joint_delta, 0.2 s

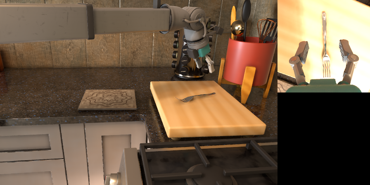R joints -22 211 206 1 -62 -1, 967 376 1088, 44 19 -88, 39 -92 -1, 50. Torso joints 760. Camera 636 -370 1309, 11 92 -38, 99 -11 2

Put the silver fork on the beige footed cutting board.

done
